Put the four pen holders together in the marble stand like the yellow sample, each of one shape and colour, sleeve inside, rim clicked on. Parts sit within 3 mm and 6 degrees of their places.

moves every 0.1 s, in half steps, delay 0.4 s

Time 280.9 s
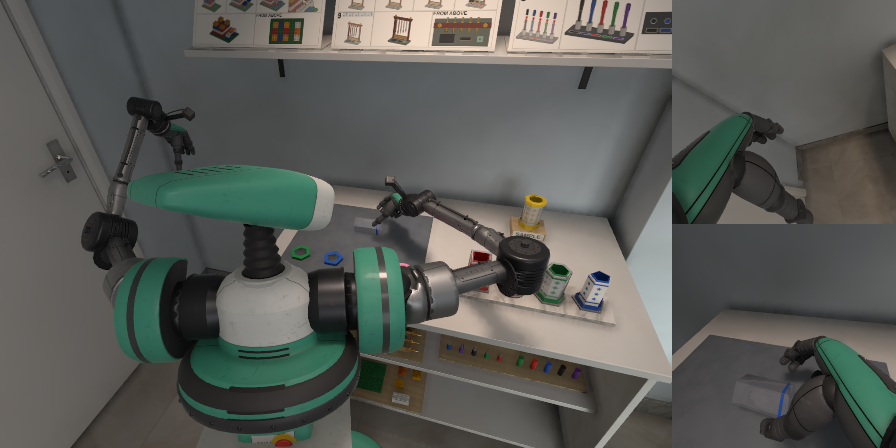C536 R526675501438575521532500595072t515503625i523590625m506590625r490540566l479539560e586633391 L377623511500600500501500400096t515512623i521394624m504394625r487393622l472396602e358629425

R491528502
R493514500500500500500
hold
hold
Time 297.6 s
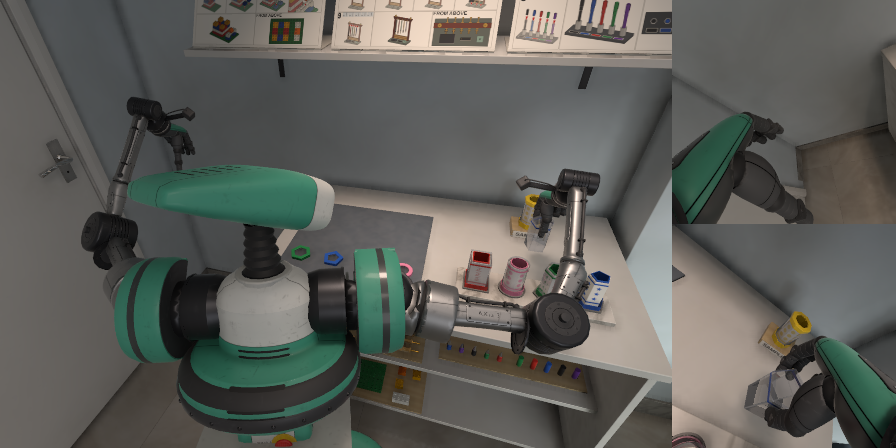C536 R629654450499600500532500595042t515516625i524573626m506575625r490543556l478542551e588639359 L377623511500600500501500400096t515512623i521394624m504394625r487393622l472396602e358629425

R535480456t501514498
R533488450t501515498
R530494447e496512491
R529498446t501514498
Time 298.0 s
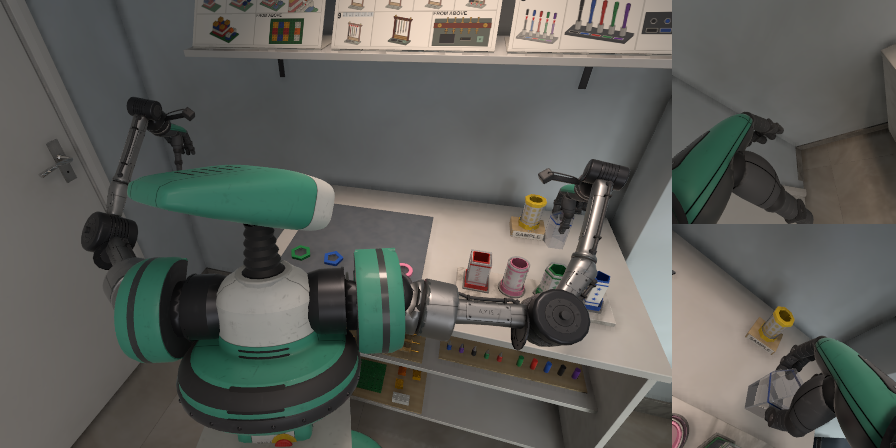C536 R637647443499600500532500595042t515516624i524573626m506575625r490543556l478542551e588638360 L377623512500600500501500400096t515512623i521394624m504394625r487393622l472396602e358629425

R526500445
R526502445
R525502446
R524502449
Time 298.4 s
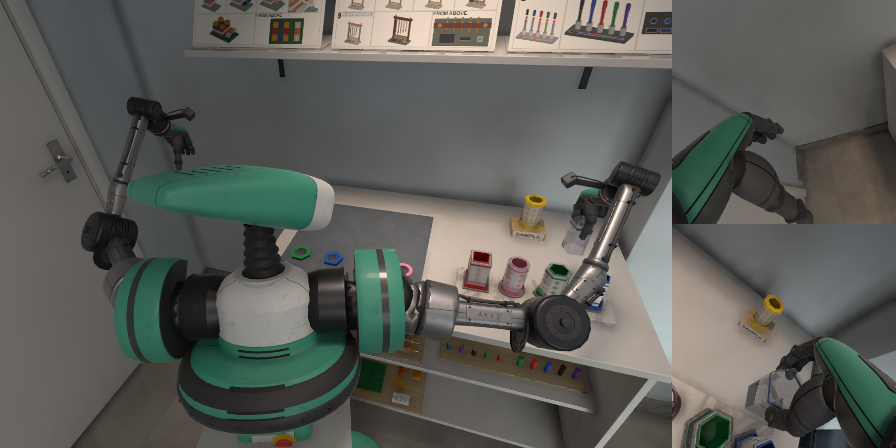C536 R643645432499600500532500595042t515516625i524573626m506575625r490543556l478542551e588638359 L377623511500600500501500400096t515512623i521394624m504394625r487393622l472396602e358629425

R524502455
R519500466
R512500476
R505500486
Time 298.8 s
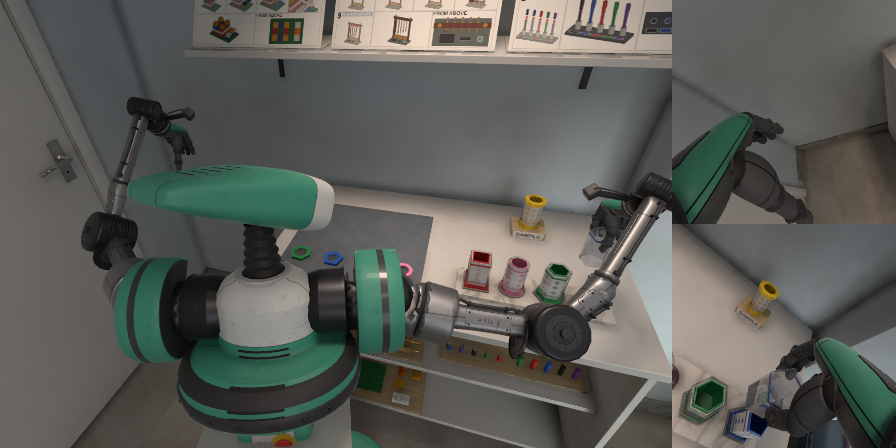C536 R649645421499600500532500595042t515516624i524573626m506575625r490543556l478542551e587640356 L377623511500600500501500400096t515512623i521394624m504394625r487393622l472396602e358629425

hold
hold
hold
R500510503498502501500
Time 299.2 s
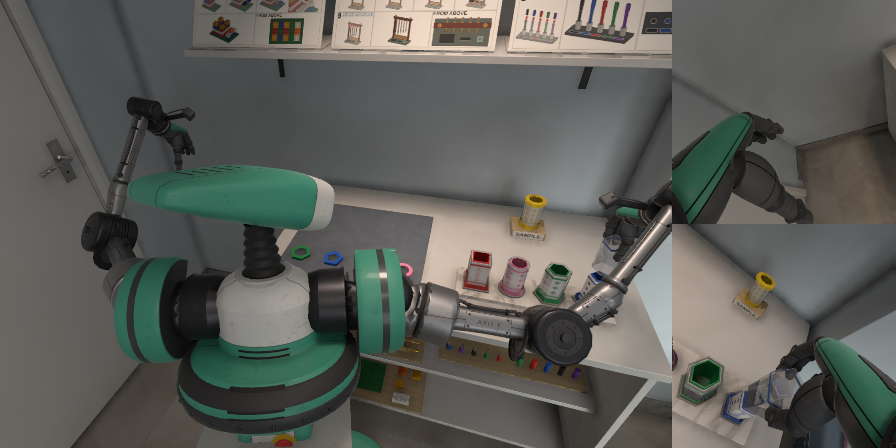C536 R652646414499600500532500595042t515516624i524573626m506575625r490543556l478542551e587640354 L377623511500600500501500400096t515512623i521394624m504394625r487393622l472396602e358629425

R499522506498502504500
R499522506
R500516503
R498514501
R499512498
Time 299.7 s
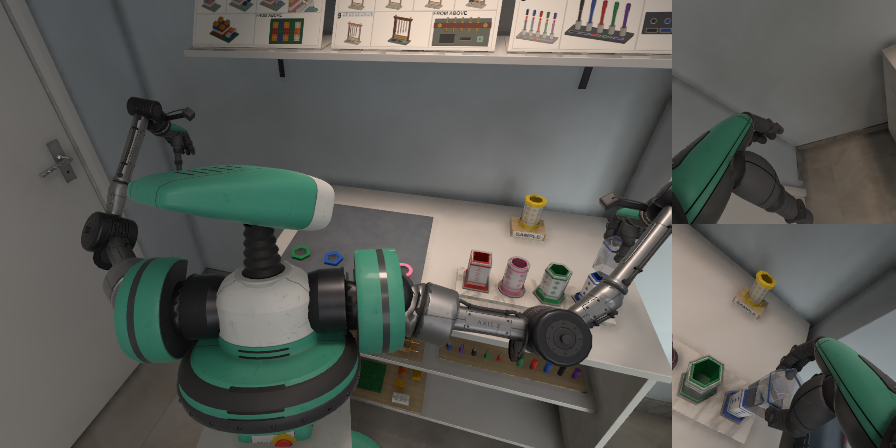C536 R652646414499600500533501595042t515516624i524573626m506575625r490543556l478542551e587640354 L377623511500600500501500400096t515512623i521394624m504394625r487393622l472396602e358629425

R499512498
R500512500
R500512500
R500512500e497512500
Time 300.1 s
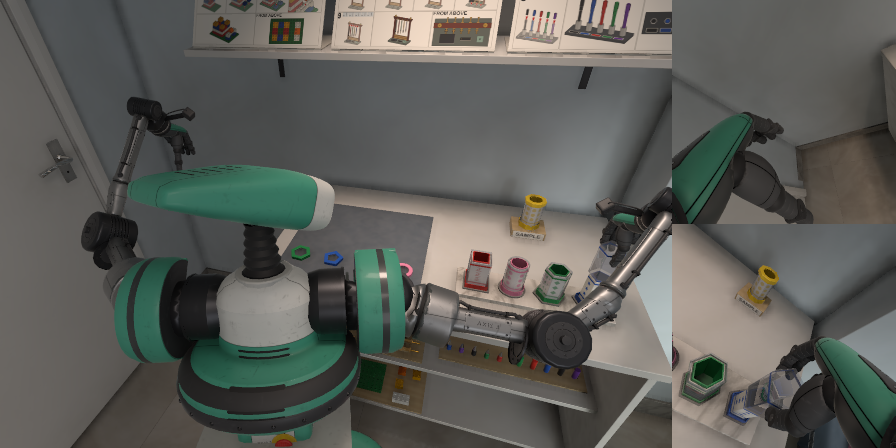C536 R652651415498600499533502594042t515516624i524573626m506575625r490543556l478542551e586641353 L377623511500600500501500400096t515512623i521394624m504394625r487393622l472396602e358629425

R499508498
hold
hold
R502500499
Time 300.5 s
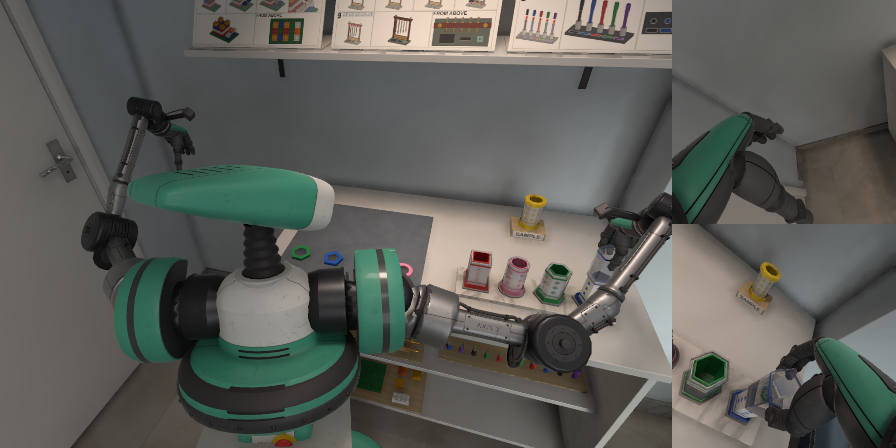C536 R652653415498600499533502594042t515516624i524573626m506575625r490543556l478542551e586642352 L377623511500600500501500400096t515512623i521394624m504394625r487393622l472396602e358629425

hold
R500502500
R500520500
R499540498
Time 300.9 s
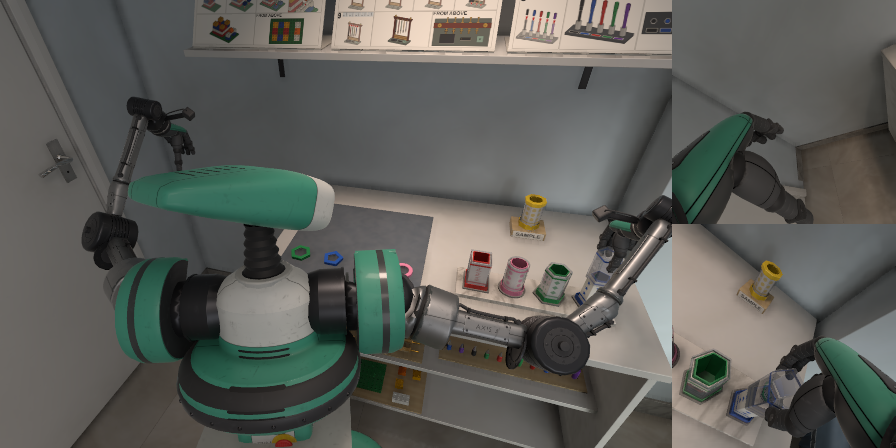C536 R652655415498600499533502594042t515516624i524573626m506575625r490543556l478542551e586644352 L377623511500600500501500400096t515512623i521394624m504394625r487393622l472396602e358629425

R500558497
R500562500
R500552500
R499536498
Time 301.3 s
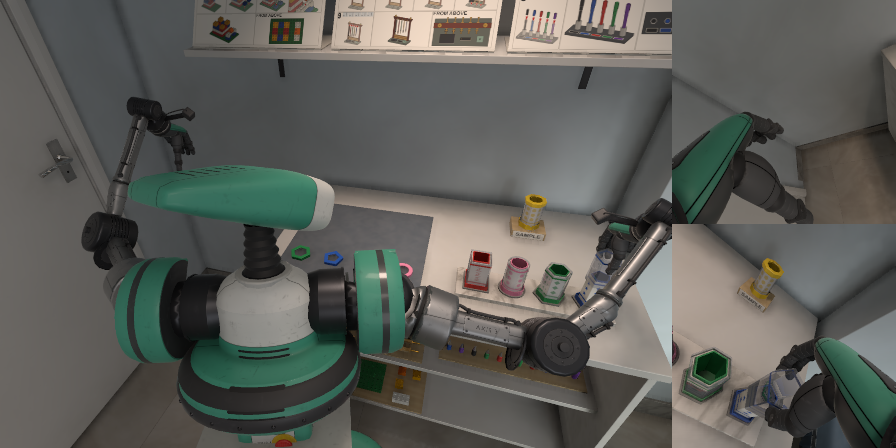C536 R652658415498600499533502594042t515516624i524573626m506575625r490543556l478542551e586644351 L377623512500600500501500400096t515512623i521394624m504394625r487393622l472396602e358629425

R499524498
R502518499t502510499i499494499m500495499
R502510499t501503500i500498500m500498500
Rt500499500i500501500m500501500
